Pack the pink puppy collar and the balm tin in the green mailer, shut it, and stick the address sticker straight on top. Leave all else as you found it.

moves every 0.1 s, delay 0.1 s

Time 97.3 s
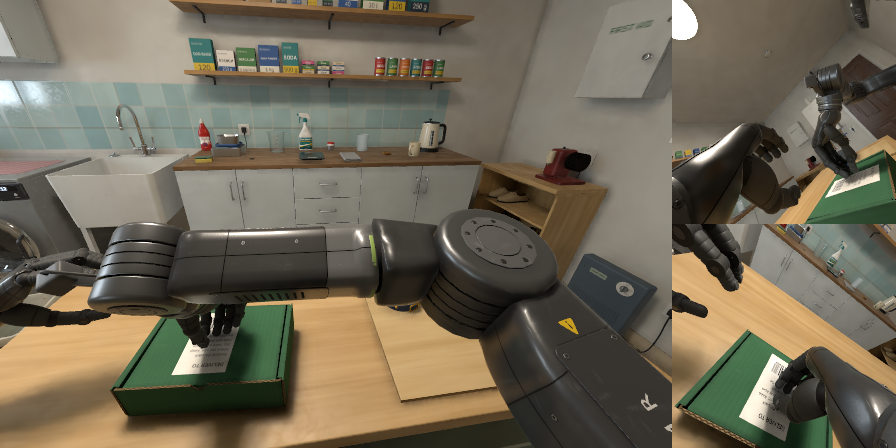C526 R448584328494600496494503600007t515536624i521558626m504558626r487558622l472560609e533537301 L412569326583541537463591483050t515485624i521421625m504421625r487421622l472419610e363556232 E496516

R500505523m500499499e496505500
R500514509
R501513500
R501510498
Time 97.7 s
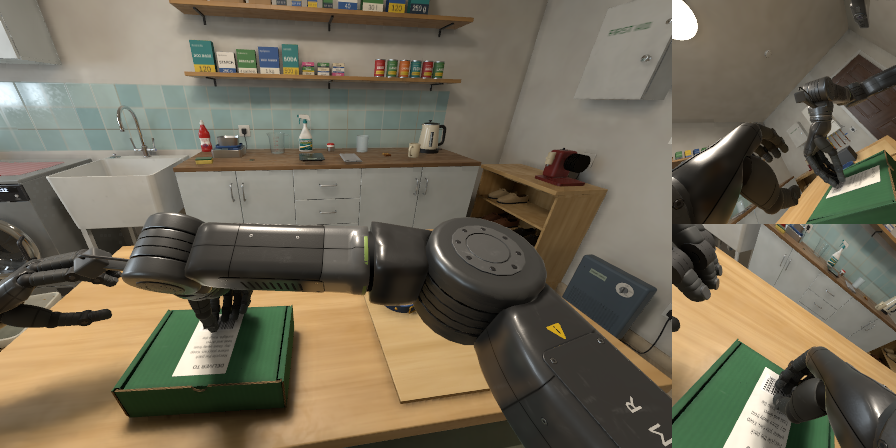C526 R448588333493600496494503600006t515536624i521557626m504557625r487558622l472560609e533540302 L412569326583541537463591483050t515485624i521421625m504421625r487421622l472419610e363557232 E496516

hold
R501505498i500501500m500501501
R501496498
R501485494m500502501
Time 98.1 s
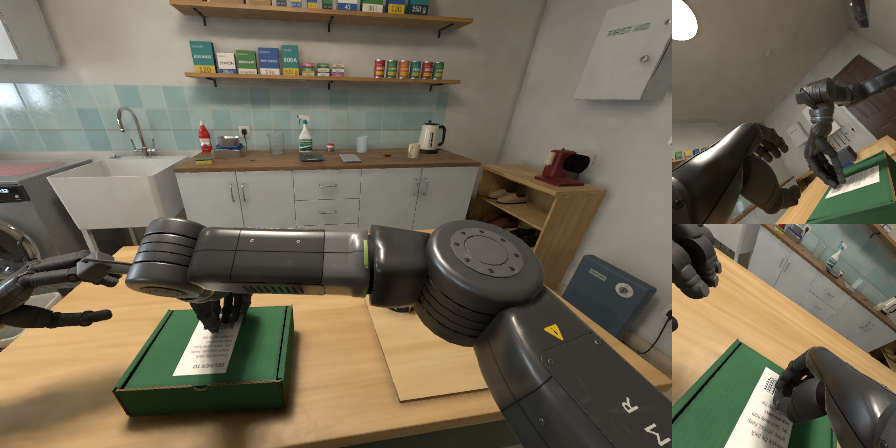C526 R448588333493600496494503600006t515536624i521557625m504557625r487558622l472560609e532540302 L412569326583541537463591483050t515485624i521421625m504421625r487421622l472419610e363556233 E496516

R502481480
R504486463e503488497
R505496456e502489497
R504506460m500499500
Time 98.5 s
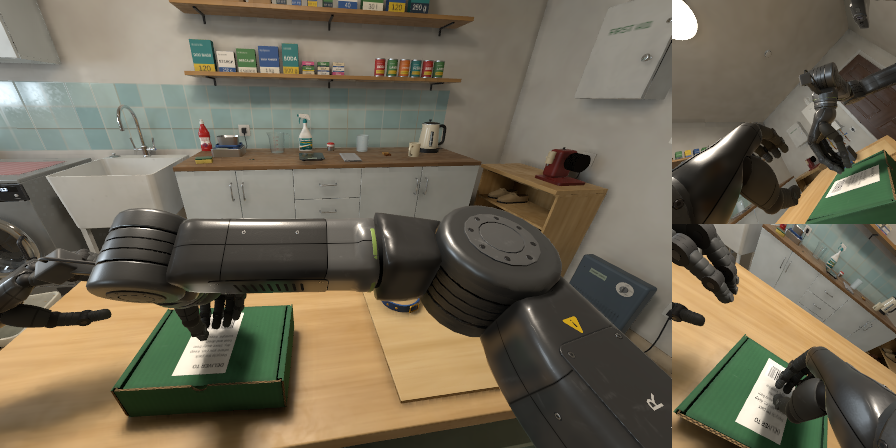C526 R449583317493600497494503600007t515536624i521558625m504558625r487558622l472560609e534535301 L412569326583541537463591483050t515485624i521421625m504421625r487421622l472419610e363557232 E496516

R502513475
R501517490
R502514498
R501509499
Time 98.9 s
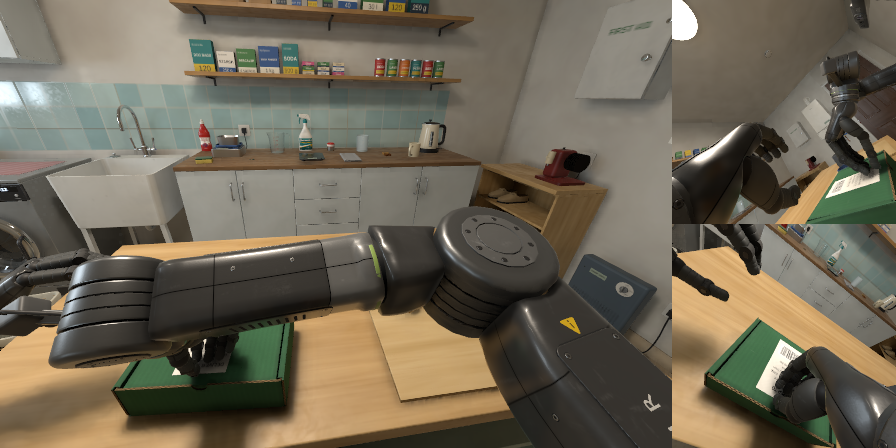C526 R449588313493600497494503600005t515536624i521557625m504556625r487558622l472560609e533537301 L412569326583541537463591483050t515485624i521421625m504421625r487421622l472419610e363556232 E496516

R501506498m500502501
R501504498
R501495498
R502483498t500496500i500505500m499507501r500503500l500504500
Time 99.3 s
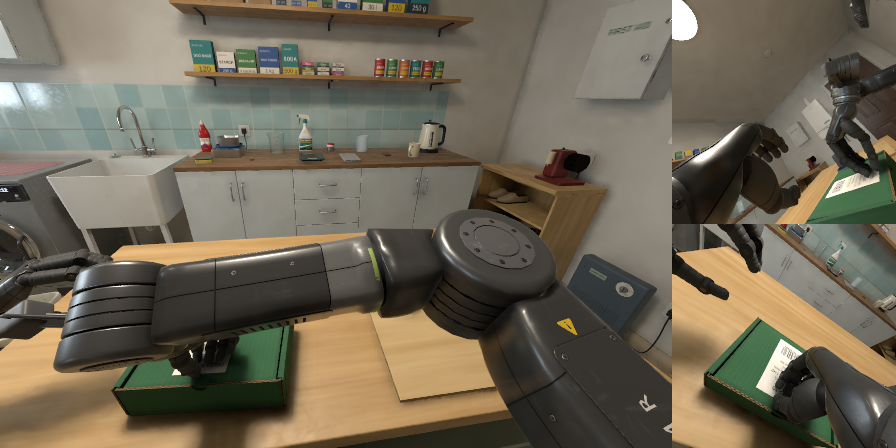C526 R449588313494600496494503600006t515536624i521557625m504557625r487558622l472560609e533537301 L412569326583541537463591483050t515485624i521421625m504421625r487421622l472419610e363556232 E496516

R506472501500500501500t500491500i500510500m500511500r500508500l500508500
R514469504500500503500t500486500i500514500m500513500r500514500l500512500e516484499
R530474511500500506500t500484500i500516500m500514500r500517500l501514500e537484502
R545481518501500508500t500499500i500501500m500501500r500501500l501502500e556494507
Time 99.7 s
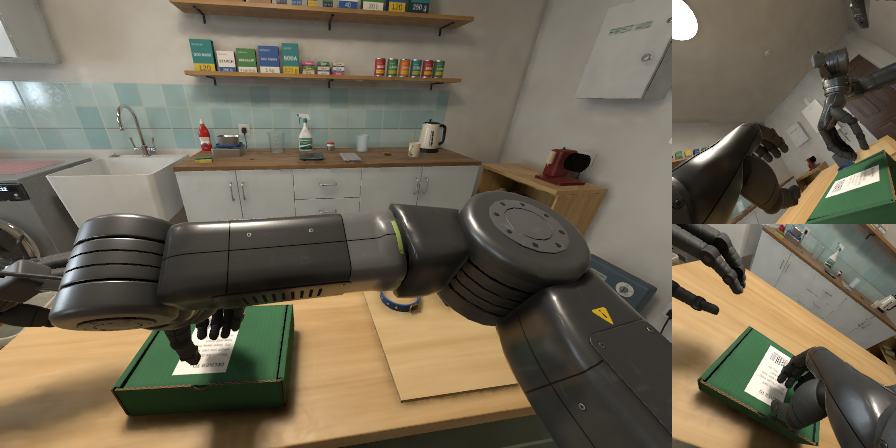C526 R455577316489599496494503600035t515522624i521572625m504572625r487573622l472573610e542531301 L412569326583541537463591483050t515485624i521421625m504421625r487421622l472419610e364556232 E496516

R553484522501500510500t500498500i500501500m500501500r500501500l500503500e564504506
R553484521500500510500t500494500i500505500m500506500r500505499l500507500e564506501
R552483520500500510500t500487500i500513500m500513500r500511500l500512500
R549485519500500509500r500511500l501508500
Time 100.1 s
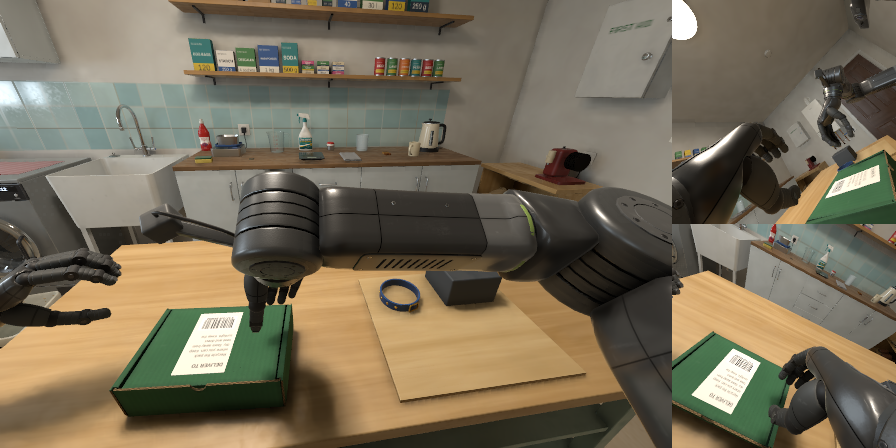C526 R477570325474597497493501600048t515515624i521579625m504579625r487579622l472582610e570533301 L412569326583541537463591483050t515485624i521421625m504421625r487421622l472419610e363556232 E496516

R539488516500500507500t500494500l500505499
R528491511500500505500
R515495505500500503500
R505498501
